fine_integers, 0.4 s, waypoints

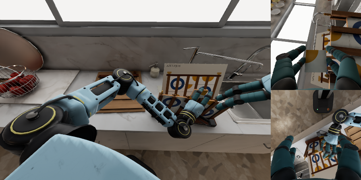R 380 -160 1306, 0 0 -100, 0 100 0, 112, tips 19 -66 131, 19 66 131, -19 66 131, -19 -66 131. L 525 -99 1172, 96 -26 6, 3 -11 -99, 51, tips 18 33 131, 19 -34 131, -19 -35 131, -19 36 131. Base. Head 32 49. Camera 121 40 1532, 56 35 -75, 52 -85 0
37991,-15995,130630,6,-31397,-18,11170,1857,-6586,13115,1857,6572,13120,-1857,6572,13120,-1857,-6570,13121,52483,-9881,117219,-11080,13172,-15034,5050,1817,3306,13083,1857,-3364,13123,-1857,-3481,13110,-1857,3561,13124,0,0,0,5501,8492

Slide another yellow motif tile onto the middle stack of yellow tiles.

37981,-15999,130627,8,-31395,-3,11170,1857,-6583,13116,1857,6567,13123,-1857,6567,13123,-1857,-6567,13123,52496,-9680,117215,-11086,13172,-15046,5066,1821,3310,13085,1857,-3317,13103,-1857,-1180,12606,-1857,1049,12521,6,30,0,5496,8492
